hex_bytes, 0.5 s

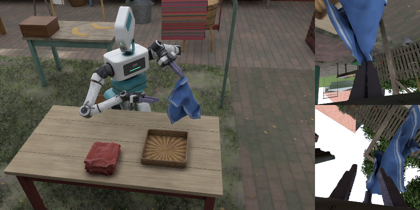R -46 1063 1456, 86 -17 -48, 51 36 78, 48. L 133 879 1464, 63 54 -56, 66 0 75, 2. Base. Camera 2106, -2 60 80, 100 3 0

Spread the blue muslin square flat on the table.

8008008008008008009F3800800800800800800F498018017A0
